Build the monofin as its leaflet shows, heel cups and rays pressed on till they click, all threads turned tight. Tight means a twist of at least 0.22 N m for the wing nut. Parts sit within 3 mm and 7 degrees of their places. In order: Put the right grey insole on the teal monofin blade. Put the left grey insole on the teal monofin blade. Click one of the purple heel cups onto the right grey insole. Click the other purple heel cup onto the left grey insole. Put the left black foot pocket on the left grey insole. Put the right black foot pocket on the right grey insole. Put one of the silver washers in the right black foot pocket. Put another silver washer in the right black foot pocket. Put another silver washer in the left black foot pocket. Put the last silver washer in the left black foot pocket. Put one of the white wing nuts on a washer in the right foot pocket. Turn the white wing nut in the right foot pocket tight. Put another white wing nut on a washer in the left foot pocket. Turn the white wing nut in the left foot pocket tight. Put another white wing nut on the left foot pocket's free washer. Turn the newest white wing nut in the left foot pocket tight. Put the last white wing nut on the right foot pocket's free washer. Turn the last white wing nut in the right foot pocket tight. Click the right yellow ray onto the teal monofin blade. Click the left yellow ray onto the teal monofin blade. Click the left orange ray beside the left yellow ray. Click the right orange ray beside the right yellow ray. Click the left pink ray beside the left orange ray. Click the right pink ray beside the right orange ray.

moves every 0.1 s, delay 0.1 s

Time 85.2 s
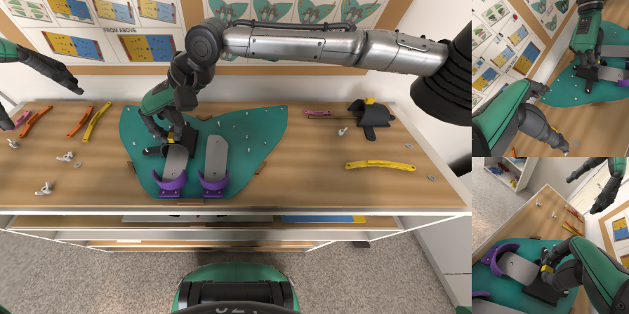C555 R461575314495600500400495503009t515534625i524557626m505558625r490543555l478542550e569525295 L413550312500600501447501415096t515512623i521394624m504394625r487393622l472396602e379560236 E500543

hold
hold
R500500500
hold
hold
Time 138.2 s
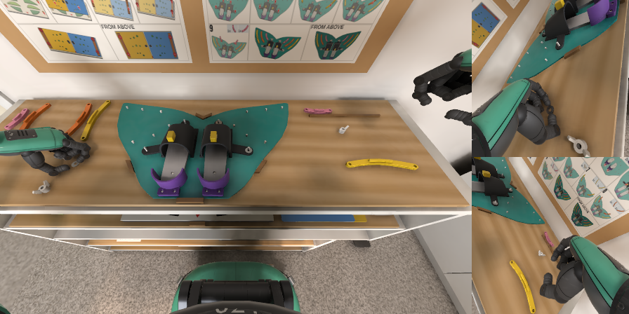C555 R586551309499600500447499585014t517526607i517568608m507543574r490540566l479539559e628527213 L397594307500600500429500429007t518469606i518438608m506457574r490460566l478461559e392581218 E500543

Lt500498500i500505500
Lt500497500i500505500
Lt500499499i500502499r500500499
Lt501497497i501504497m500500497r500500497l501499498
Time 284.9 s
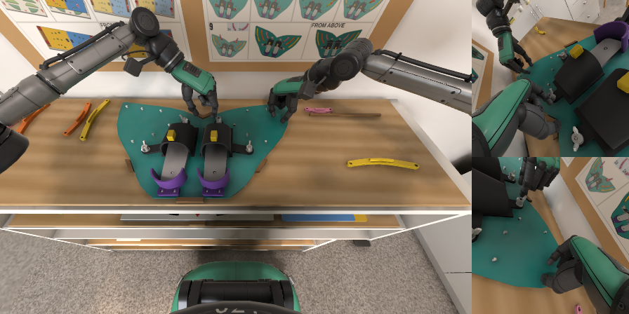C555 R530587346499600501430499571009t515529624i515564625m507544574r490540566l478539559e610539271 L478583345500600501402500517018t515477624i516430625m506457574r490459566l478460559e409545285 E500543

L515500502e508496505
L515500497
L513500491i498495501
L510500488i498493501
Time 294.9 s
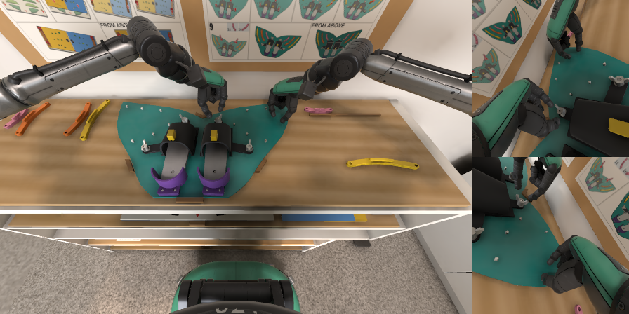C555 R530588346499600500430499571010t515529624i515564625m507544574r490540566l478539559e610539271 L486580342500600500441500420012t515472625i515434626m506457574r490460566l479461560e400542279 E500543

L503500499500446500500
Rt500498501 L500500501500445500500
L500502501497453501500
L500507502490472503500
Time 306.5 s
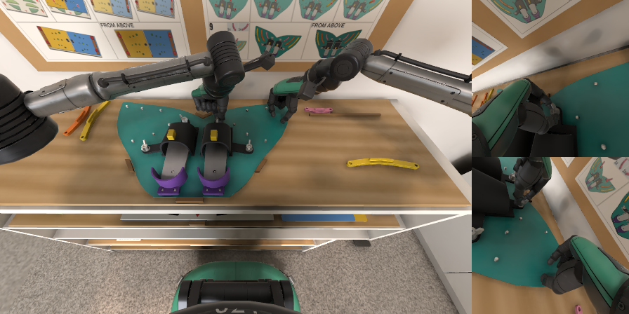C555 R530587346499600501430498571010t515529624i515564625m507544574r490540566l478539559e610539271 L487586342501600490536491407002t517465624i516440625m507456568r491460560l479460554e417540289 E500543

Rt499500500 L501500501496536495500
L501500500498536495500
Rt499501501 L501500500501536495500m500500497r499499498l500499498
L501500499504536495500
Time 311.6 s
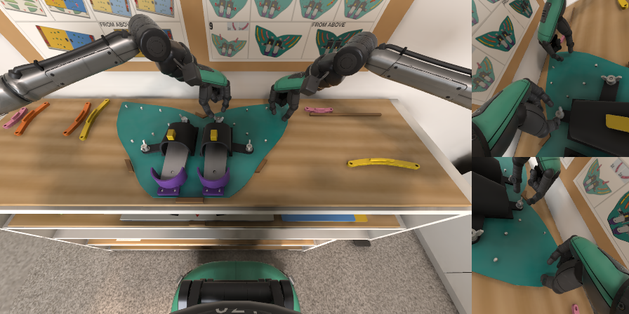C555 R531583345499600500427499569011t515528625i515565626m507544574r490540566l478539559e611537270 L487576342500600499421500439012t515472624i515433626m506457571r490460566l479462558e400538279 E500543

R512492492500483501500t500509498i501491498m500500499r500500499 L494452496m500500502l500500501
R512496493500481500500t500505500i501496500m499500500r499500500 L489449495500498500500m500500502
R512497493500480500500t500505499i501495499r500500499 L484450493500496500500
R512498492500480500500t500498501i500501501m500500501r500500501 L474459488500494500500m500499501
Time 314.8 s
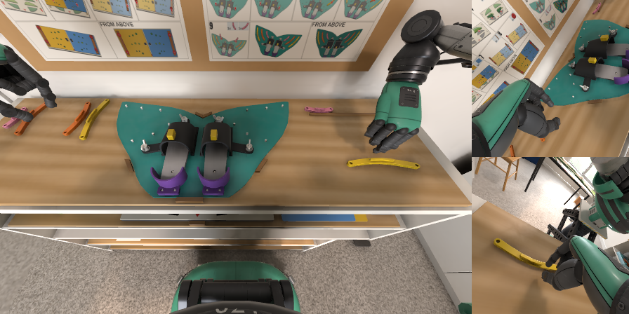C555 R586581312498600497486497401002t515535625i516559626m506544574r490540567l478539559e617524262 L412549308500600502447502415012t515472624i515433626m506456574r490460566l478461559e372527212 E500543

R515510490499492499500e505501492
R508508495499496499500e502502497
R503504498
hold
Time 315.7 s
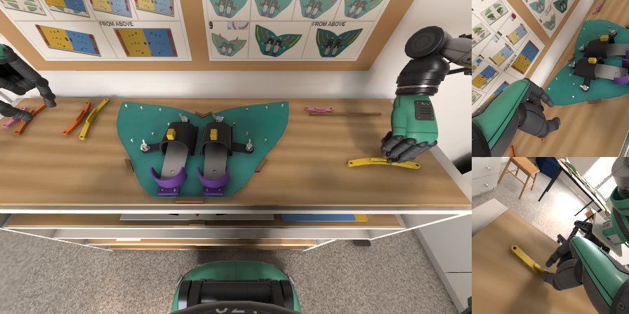C555 R591584309499600497497497400002t515535625i516559626m506544574r490540567l478539559e618524260 L412549308500600502447502415012t515472624i515433626m506456574r490460566l478461559e372527212 E500543

R500505499
R500506499
R500506500
R500506500
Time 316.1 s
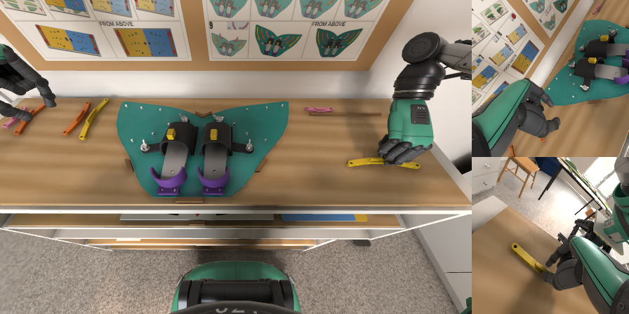C555 R591587308499600497496497400002t515535625i516559626m506544574r490540567l478539559e618525260 L412549308500600502447502415012t515472624i515433626m506456574r490460566l478461559e372527212 E500543

R500500500
hold
hold
hold
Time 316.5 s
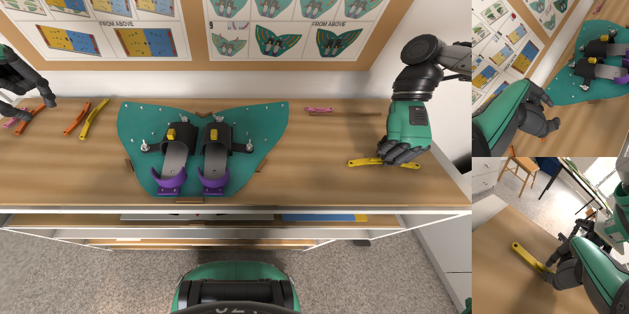C555 R591587308499600497496497400002t515535625i516559626m506544574r490540567l478539559e618525260 L412549308500600502447502415012t515472624i515433626m506456574r490460566l478461559e372527212 E500543

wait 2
Rt499500500
Rt499500499
R500499500t499504500i500496500
Rt500506500i500494500
Rt500505500
Rt501503499i501494499
Rt501506498i501494498m500500499r500500499
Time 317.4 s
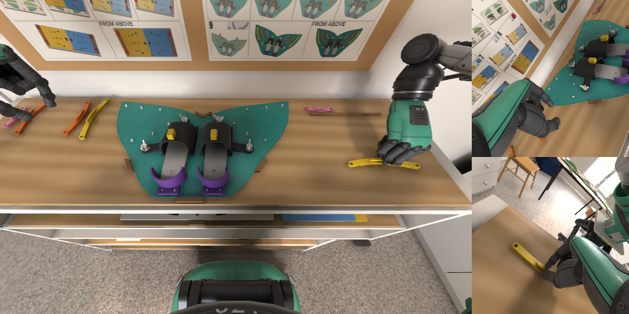C555 R591587308499600497496497400000t515537625i516556626m506544574r490540567l478539559e618525260 L412549308500600502447502415012t515472624i515433626m506456574r490460566l478461559e372527212 E500543

Rt501510496i502490496m500500497r500500497l501500498
Rt501513496i502488495
Rm500500497r500500497l501500497
Rm500500497r500500497
Rt501512496m500500497r500500497l501500498
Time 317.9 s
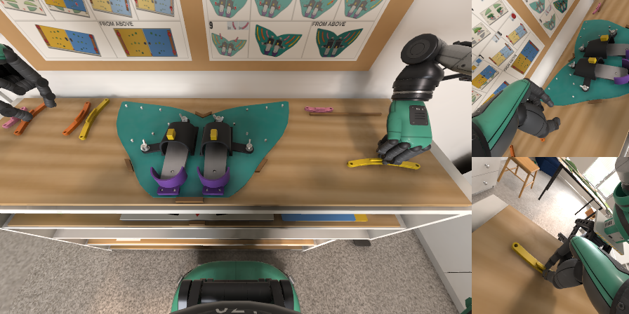C555 R591587308499600497496497400000t515538624i516554626m506544571r490540563l479540557e618525260 L412549308500600502447502415012t515472624i515433626m506456574r490460566l478461559e372527212 E500543

Rm500500497r500500497l500500498
R500499500
R500492500m500500497r500500497l500500498
R500485500
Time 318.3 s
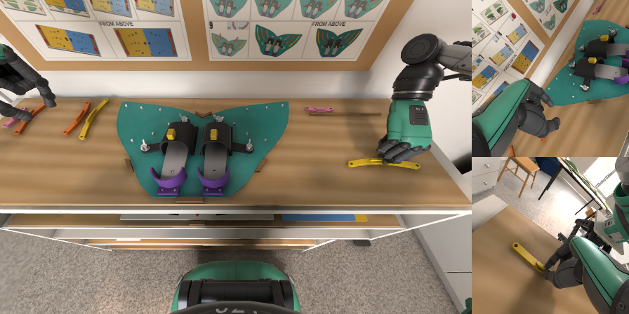C555 R591587308499600497496497400000t515538624i516554626m507544568r490540560l479540554e618525260 L412549308500600502447502415012t515472624i515433626m506456574r490460566l478461559e372527212 E500543

R496482502500503500500m500500497r500501497l500501498
R491484504500507500500
R488488507500513500500m500500497e496494506
R487493507499517500500m500501498r499501499l500501499e497496504
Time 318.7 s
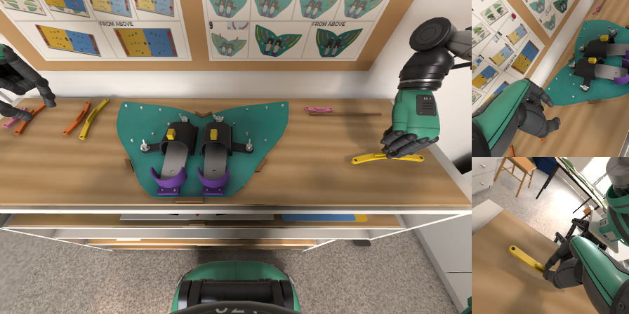C555 R588580310499600498490497401000t514539624i516554626m507544565r490540557l478540552e618523261 L412549308500600502447502415012t515472624i515433626m506456574r490460566l478461559e372527212 E500543

R488496507499519500500e498497502
R487497507500519501500
R487497507500520500500r500502499l500501499
R486498507500520500500
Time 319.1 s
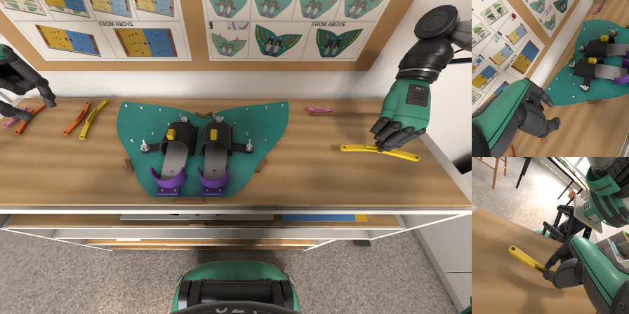C555 R583578313498600497464497407000t514539624i516554626m507545563r490541557l478541551e617523262 L412549308500600502447502415012t515472624i515433626m506456574r490460566l478461559e372527212 E500543

R486499508500520500500
R486499508501519500500
R486499507501519500500
R486499507500519501500
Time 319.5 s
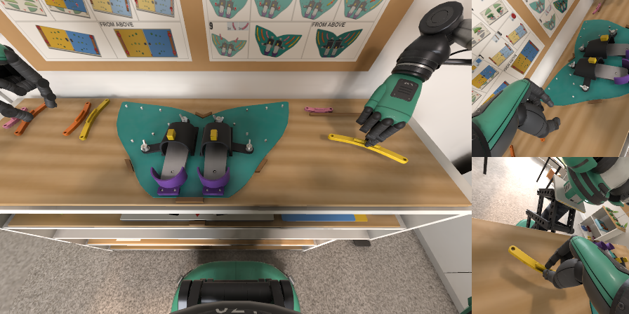C555 R577578316498600497439497421000t514539624i516554626m507545563r490543556l478542551e617523262 L412549308500600502447502415012t515472624i515433626m506456574r490460566l478461559e372527212 E500543

R486499508500520501500e502499497
R486500508500520500500e502499497
R485500508500519500500e502497496
R484499508501519500500e502499497
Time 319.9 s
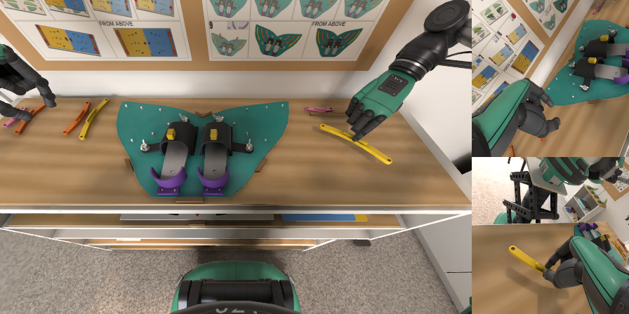C555 R571578319497600497420496440000t514539624i516554626m507545563r490543556l478542551e618523260 L412549308500600502447502415012t515472624i515433626m506456574r490460566l478461559e372526212 E500543

R483499509501519500500
R483500509500520500500
R482500509500520501500
R482499510501520501500
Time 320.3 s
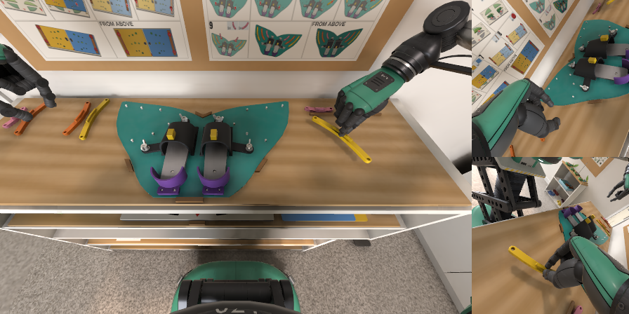C555 R564578323497600498407497465000t514539624i516554626m507545563r490543556l478542551e619523259 L412549308500600502447502415012t515472624i515433626m506456574r490460566l478461559e372527212 E500543

R481499510501519500500
R480499511500519500500
R478500512500519500500
R477500512500519500500e498493502
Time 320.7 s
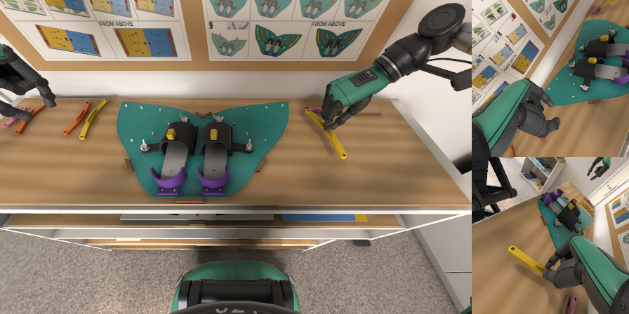C555 R556577327496600499400496491000t514539624i516554626m507545563r490543556l478542551e619523259 L412549308500600502447502415012t515472624i515433626m506456574r490460566l478461559e372527212 E500543

R475500513501520500500t503512496
R473498514501520500500
R471500515501519500500
R470500517501519500500
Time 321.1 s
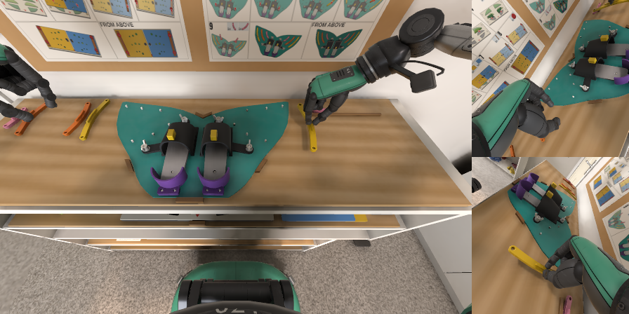C555 R545578333497600500402497519000t515538624i516554626m507545563r490543556l478542551e616520262 L412549308500600502447502415012t515472624i515433626m506456574r490460566l478461559e372527212 E500543

R469502517500518500500
R470504516500517500500e485487517
R476508513501512500500e487490514
R483510509501507500500
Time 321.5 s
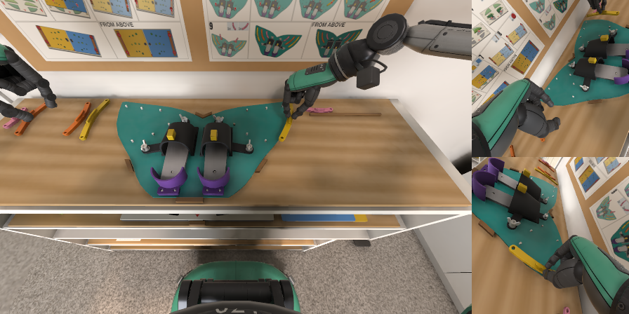C555 R533579339496600500410497543000t515538624i516554626m507545563r490543556l478542551e611516269 L412549308500600502447502415012t515472624i515433626m506456574r490460566l478461559e372527212 E500543

R491508504501504500500
hold
hold
hold
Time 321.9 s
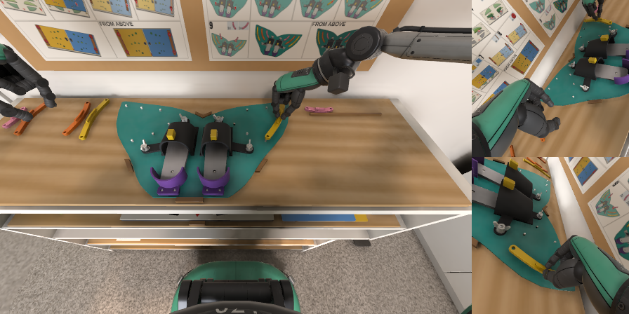C555 R530581341496600501412496547000t515538624i516554626m507545563r490543556l478542551e609516270 L412549308500600502447502415012t515472624i515433626m506456574r490460566l478461559e372527212 E500543

R501500501500501500500
R501503501498503500500
R501505501498504500500
R501506500
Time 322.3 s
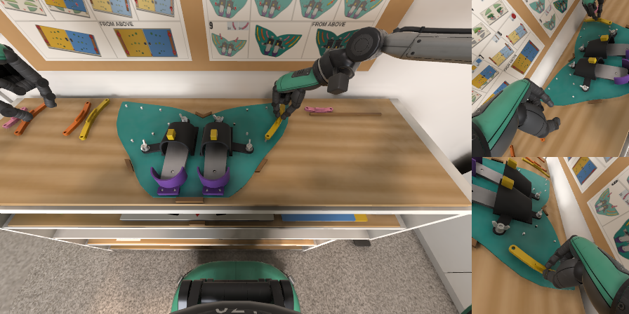C555 R530582341496600499413497549000t515538624i516554626m507545563r490543556l478542551e609516271 L412549308500600502447502415012t515472624i515433626m506456574r490460566l478461559e372527212 E500543

R500506500
R500506500
R500506500
R500506500
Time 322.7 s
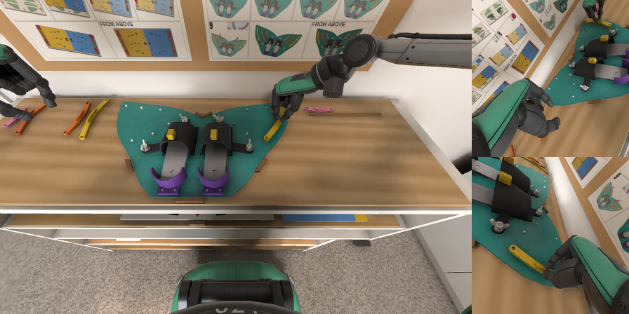C555 R530585341496600499414497550000t515538624i516554626m507545563r490543556l478542551e609517271 L412549308500600502447502415012t515472624i515433626m506456574r490460566l478461559e372527212 E500543

R500505499
R500505499499500499500
R501505499499500499500
R500500500500500500500
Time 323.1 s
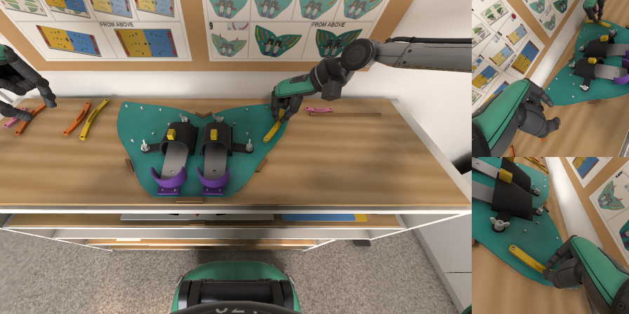C555 R530586341497600499414498551000t515538624i516554625m507545563r490543556l478542551e609517272 L412549308500600502447502415012t515472624i515433626m506456574r490460566l478461559e372527212 E500543

hold
hold
hold
hold
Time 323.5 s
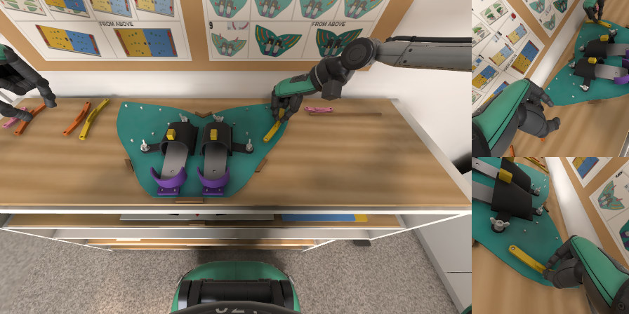C555 R530585341496600500414497551000t515538624i516554625m507545563r490543556l478542551e609517271 L412549308500600502447502415012t515472624i515433626m506456574r490460566l478461559e372527212 E500543

hold
R501504500499500499500
R501508499
R501510499
R501512499
R501514499
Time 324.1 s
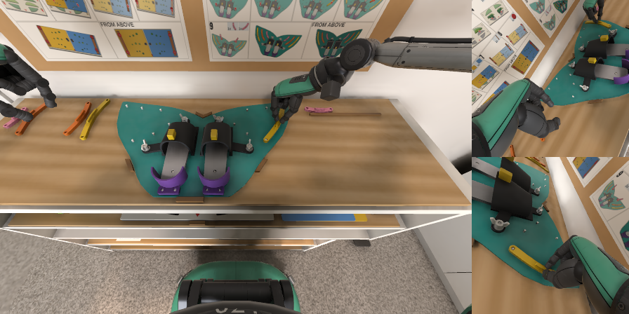C555 R530586342497600500414497551000t515538625i516553625m507545563r490543556l478542551e609518272 L412549308500600502447502415012t515472624i515433626m506456574r490460566l478461559e372527213 E500543

R501514499
hold
hold
R502507499
R502502499
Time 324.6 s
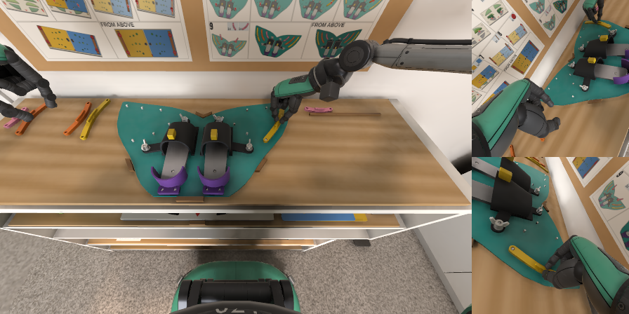C555 R530586342497600500414497551000t515538625i516553625m507545563r490543556l478542551e609518272 L412549308500600502447502415012t515472624i515433626m506456574r490460566l478461559e372527213 E500543

R501501499
R501501499t501512496i502489496
R501501499500500500500
hold
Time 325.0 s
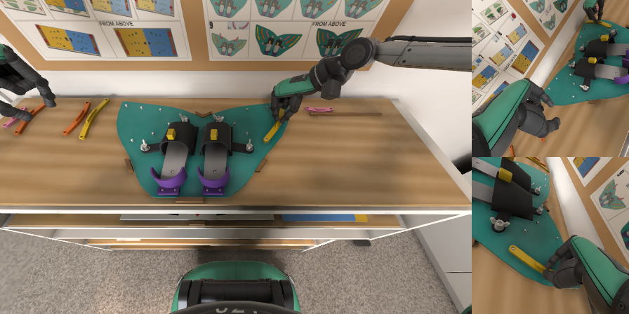C555 R530585341497600499414498551000t515538624i516554625m507545563r490543556l478542551e609518271 L412549308500600502447502415012t515472624i515433626m506456574r490460566l478461559e372527212 E500543

Rt501509497i502491497
Rt500503499i500497499
Rt500499500i500501500
Rt500498500
Rt500498500i500502500
Rt500497500i499502500
Rt500494500i499506500m500500502r500499501l500499501
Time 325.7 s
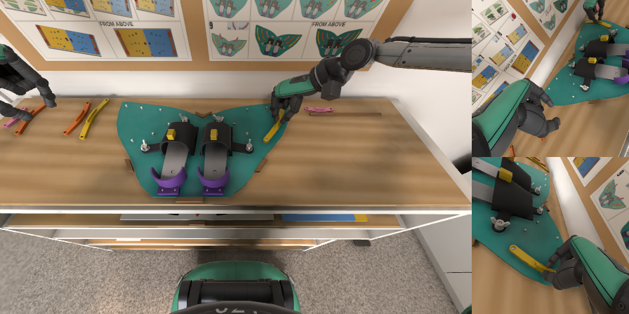C555 R530586341497600499414498551000t515536624i516556626m507545563r490543556l478542551e609518271 L412549308500600502447502415012t515472624i515433626m506456574r490460566l478461559e372527212 E500543

Rt500493500i498509500m500501504r500497503l501497503
Rt500496500i499509499m500499506r500498506l501497506
Ri499506500m500497506r500499504l501499504
R500498500i500501500m500498505r500500503l500500502
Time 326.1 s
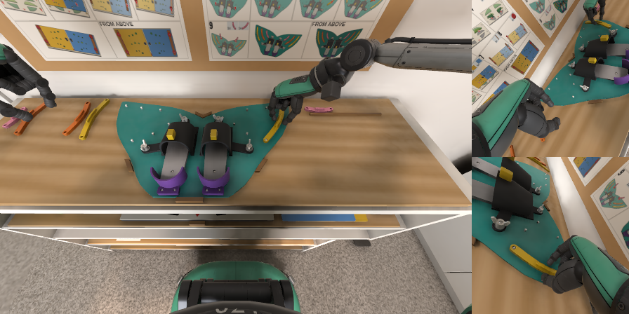C555 R530586341497600499414498551009t515530624i515565625m507544569r490540561l479539555e609518271 L412549308500600502447502415012t515472624i515433626m506456574r490460566l478461559e372527212 E500543

R500494500i500498501m500499504r500500502l500500502
R500487500
R500476500i500498500m499500502r500500502
R501466500m499501502r500500502l501500502e501486496
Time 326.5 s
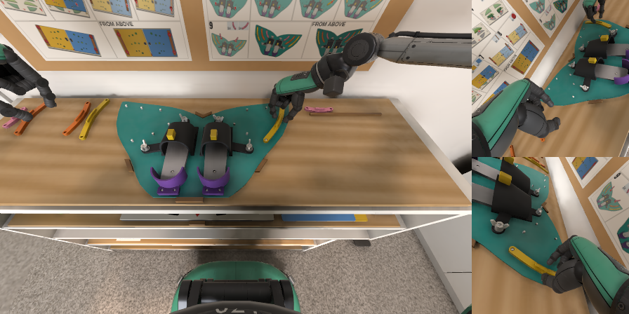C555 R530581341497600499414498551008t515530624i515564626m507543573r490540563l478539557e609516270 L412549308500600502447502415012t515472624i515433626m506456574r490460566l478461559e372527212 E500543

R503456500r500500502
R505450500r500500502
R509448500500502500500r500500502l500500501
R513449500499505500500e504485488
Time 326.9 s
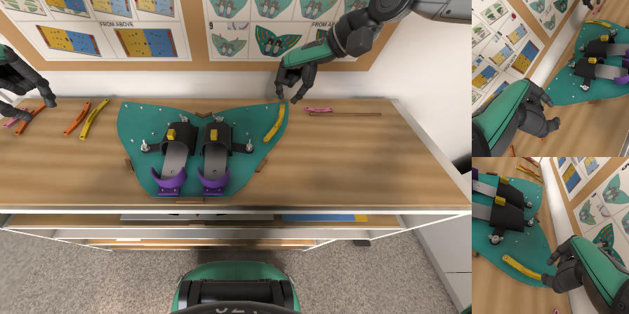C555 R532562341497600499414498551008t515530624i515563626m506544574r490540565l479539559e611511267 L412549308500600502447502415012t515472624i515433626m506456574r490460566l478461559e372527212 E500543

R521453499499508500500e506486485
R530459497500509499500e509490482
R540474494500510499500e516499475
R547487489500510499500
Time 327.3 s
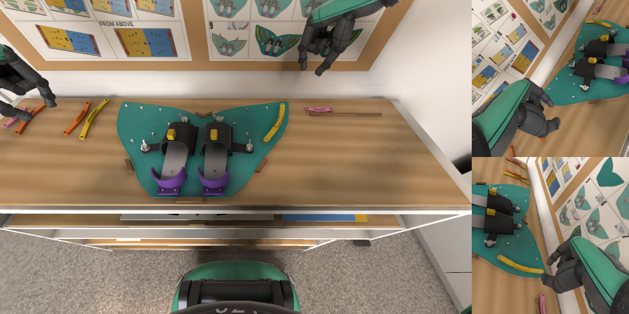C555 R544546340498600500421498562008t515530624i515563626m506544574r490540566l479539559e615507259 L412549308500600502447502415012t515472624i515433626m506456574r490460566l478461559e372527212 E500543

R549497483499510499500
R548499477500510499500
R545500472500510499500
R542500468499510499500
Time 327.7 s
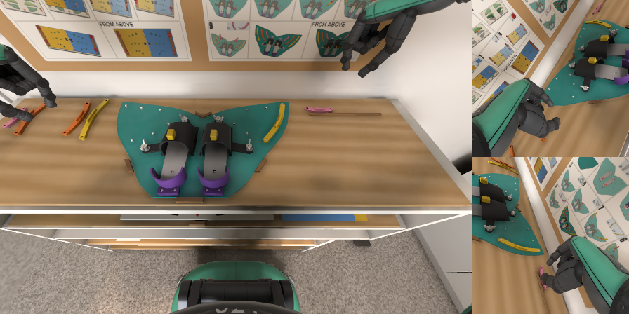C555 R563545332498600501431498572008t515530624i515563626m506544574r490540566l479539559e624516244 L412549308500600502447502415012t515472624i515433626m506456574r490460566l478461559e372527212 E500543

R539501464499510499500
R537502462499510499500
R534503463499510499500
R530505466499509499500
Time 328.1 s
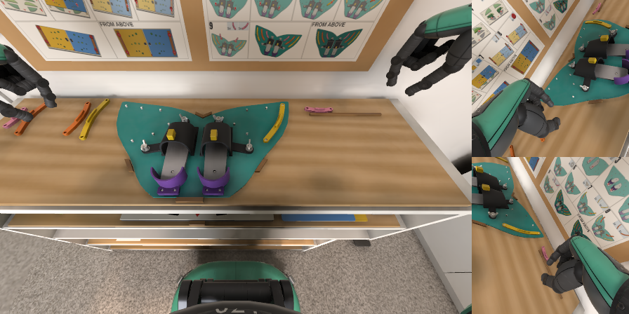C555 R579546317498600500442499582008t515530624i515563626m506544574r490540566l479539559e629529228 L412549308500600502447502415012t515472624i515433626m506456574r490460566l478461559e372527212 E500543

R523508474499506499500
R516510482499503499500
R508508491
hold
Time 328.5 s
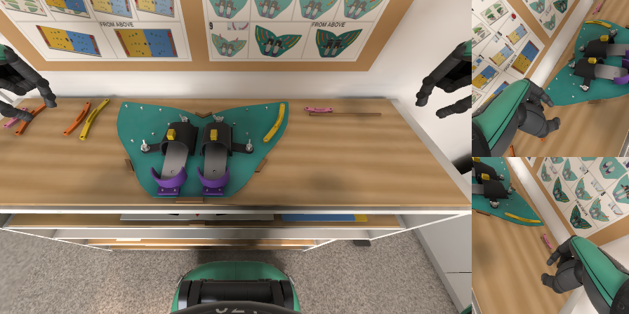C555 R586549309499600500447499585008t515530624i515563626m506544574r490540566l479539559e628537219 L412549308500600502447502415012t515472624i515433626m506456574r490460566l478461559e372527212 E500543

hold
hold
B500502500
B500508500
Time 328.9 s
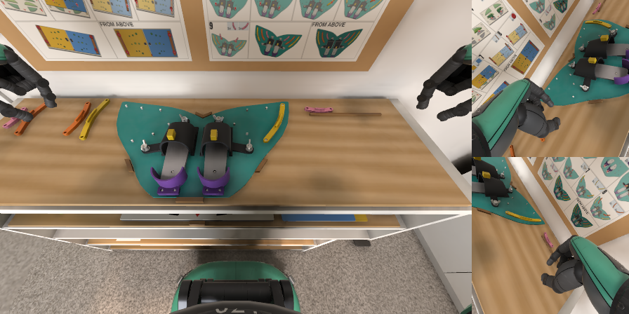C555 R586549309499600500447500585008t515530624i515563626m506544574r490540566l479539559e628537219 L412549308500600502447502415012t515472624i515433626m506456574r490460566l478461559e372527212 E500543

B500517500
B500526500
B499534500
B499542500
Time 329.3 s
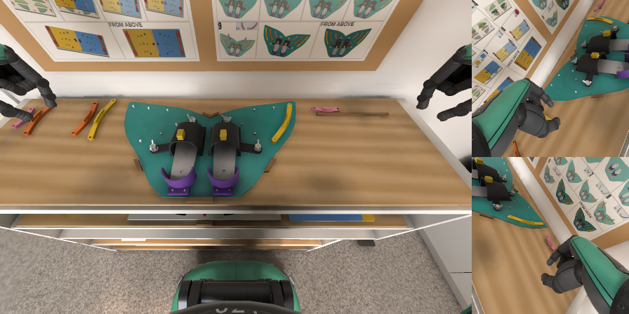C555 R586549309499600499447500585008t515530624i515563626m506544574r490540566l479539559e628537219 L412549308499600502447501415012t515472624i515433626m506456574r490460566l478461559e372527212 E500543

B499549500
B500555500
B499560500
B499563500
